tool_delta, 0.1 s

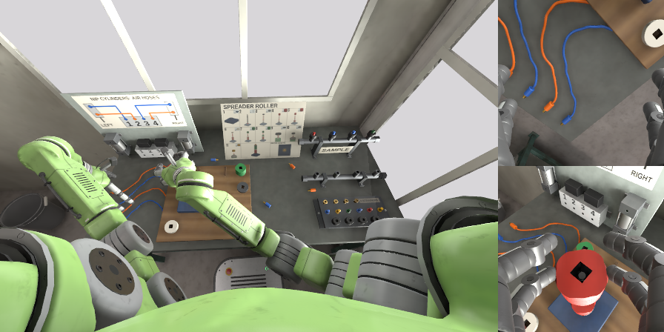R -266 523 330, -56 56 61, 73 0 68, 42, tips 19 -29 147, 18 29 147, -18 32 147, -18 -33 147. L -493 617 273, 4 100 4, 71 0 -71, 126, tips 18 74 147, 18 -74 147, -18 -74 147, -18 74 147. Base. Camera 839, 0 85 53, 100 0 0

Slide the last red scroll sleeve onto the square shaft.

R472500519500500500501t500500500i500500500m500473492r500527492 L500500500 B500500500
